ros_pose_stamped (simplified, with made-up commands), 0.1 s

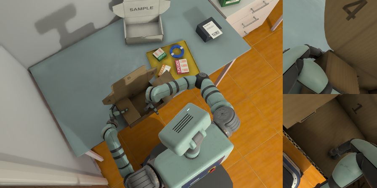R 384 -34 817, -56 -3 -83, 83 7 -56, 73, tips 12 -6 104, 17 79 107, 3 81 106. L 497 111 841, 17 -97 -19, -86 -24 45, 81, tips 15 7 103, 17 -88 104, 3 -86 106. Base. Camera 46 227 2256, 30 -17 -94, -55 -84 -2
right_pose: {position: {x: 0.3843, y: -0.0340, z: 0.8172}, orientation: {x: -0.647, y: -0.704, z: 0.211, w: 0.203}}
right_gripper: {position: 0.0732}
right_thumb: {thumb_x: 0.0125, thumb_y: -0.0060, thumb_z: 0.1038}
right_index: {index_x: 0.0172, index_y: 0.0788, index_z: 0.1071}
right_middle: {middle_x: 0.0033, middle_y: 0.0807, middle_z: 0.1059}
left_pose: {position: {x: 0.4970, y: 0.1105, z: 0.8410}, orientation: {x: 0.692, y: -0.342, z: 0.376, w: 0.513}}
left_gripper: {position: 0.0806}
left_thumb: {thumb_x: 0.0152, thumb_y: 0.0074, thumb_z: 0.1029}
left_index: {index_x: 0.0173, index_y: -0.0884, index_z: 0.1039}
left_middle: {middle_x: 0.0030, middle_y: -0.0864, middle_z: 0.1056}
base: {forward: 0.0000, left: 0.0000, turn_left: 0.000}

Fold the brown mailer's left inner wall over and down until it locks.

right_pose: {position: {x: 0.3833, y: -0.0344, z: 0.8110}, orientation: {x: -0.645, y: -0.701, z: 0.220, w: 0.212}}
right_gripper: {position: 0.0794}
right_thumb: {thumb_x: 0.0134, thumb_y: -0.0038, thumb_z: 0.1047}
right_index: {index_x: 0.0180, index_y: 0.0882, index_z: 0.1048}
right_middle: {middle_x: 0.0032, middle_y: 0.0884, middle_z: 0.1056}
left_pose: {position: {x: 0.4988, y: 0.1089, z: 0.8354}, orientation: {x: 0.697, y: -0.338, z: 0.374, w: 0.510}}
left_gripper: {position: 0.0665}
left_thumb: {thumb_x: 0.0116, thumb_y: 0.0053, thumb_z: 0.1030}
left_index: {index_x: 0.0163, index_y: -0.0838, index_z: 0.1049}
left_middle: {middle_x: 0.0002, middle_y: -0.0849, middle_z: 0.1057}
